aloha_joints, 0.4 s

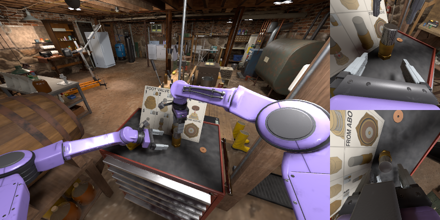R joints 130 1 42 64 -6 -91 140, 580 -44 151, 0 0 -100, -97 -25 0, 70. L joints 89 50 75 102 143 25 -77, 556 34 62, 27 -87 -41, -96 -29 -1, 94. Torso joints 792. Base. Camera 139 4 565, 82 4 -58, 5 -100 0
[1.560, 0.879, 1.307, 1.773, 2.493, 0.436, -1.337, 1.00, 2.262, 0.019, 0.727, 1.125, -0.096, -1.589, 2.444, 0.74, 0.792, 0.000, 0.000, 0.000]

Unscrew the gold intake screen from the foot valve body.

[1.467, 0.833, 1.372, 1.716, 2.445, 0.455, -1.353, 1.00, 2.262, 0.020, 0.727, 1.125, -0.096, -1.589, 2.444, 0.74, 0.792, 0.000, 0.000, 0.000]
